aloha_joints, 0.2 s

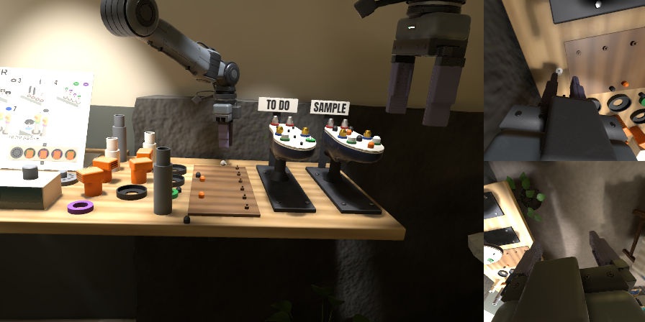R joints 19 -6 -16 82 0 -103 17, 525 -101 286, 0 0 -100, 0 -100 0, 94. L joints 1 0 52 73 -9 -73 -64, 298 526 79, 6 -2 -100, -34 -94 0, 27. Torso joints 710. Base. Camera 239 -600 345, 10 96 -27, 99 -8 6
[0.022, 0.001, 0.912, 1.282, -0.155, -1.270, -1.112, 0.29, 0.340, -0.101, -0.272, 1.436, -0.007, -1.789, 0.296, 1.00, 0.710, 0.000, 0.000, 0.000]

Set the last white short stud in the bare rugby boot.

[0.053, 0.023, 0.955, 1.187, -0.107, -1.207, -1.059, 0.29, 0.340, -0.100, -0.272, 1.436, -0.007, -1.790, 0.296, 1.00, 0.711, 0.000, 0.000, 0.000]
